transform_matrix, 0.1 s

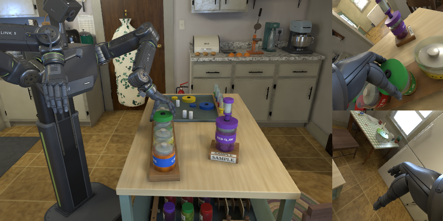R 477 -309 1185, 0 0 -100, 79 -62 0, 81, tips 13 -10 103, 18 89 104, 3 90 105, -11 90 102, -24 88 86. L 545 113 995, 0 0 -100, -75 -66 0, 81, tips 13 11 103, 18 -89 104, 3 -86 105, -11 -82 102, -24 -89 85. Base. Camera 1117 -711 1447, -51 76 -39, 84 55 -2
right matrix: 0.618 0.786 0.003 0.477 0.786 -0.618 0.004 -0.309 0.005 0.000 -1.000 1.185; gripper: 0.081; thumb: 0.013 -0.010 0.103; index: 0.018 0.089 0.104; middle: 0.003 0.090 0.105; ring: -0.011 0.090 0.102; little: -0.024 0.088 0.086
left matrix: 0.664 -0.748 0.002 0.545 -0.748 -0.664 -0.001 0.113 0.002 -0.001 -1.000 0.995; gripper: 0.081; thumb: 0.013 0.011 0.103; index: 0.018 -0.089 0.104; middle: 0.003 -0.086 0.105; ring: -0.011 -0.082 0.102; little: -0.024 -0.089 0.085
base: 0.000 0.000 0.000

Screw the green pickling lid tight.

right matrix: 0.618 0.786 0.002 0.478 0.786 -0.618 0.002 -0.309 0.003 0.000 -1.000 1.185
left matrix: 0.376 -0.926 0.001 0.544 -0.926 -0.376 -0.001 0.112 0.001 0.000 -1.000 0.993; gripper: 0.072; thumb: 0.014 -0.005 0.107; index: 0.018 -0.082 0.107; middle: 0.003 -0.081 0.106; ring: -0.011 -0.080 0.102; little: -0.024 -0.089 0.084
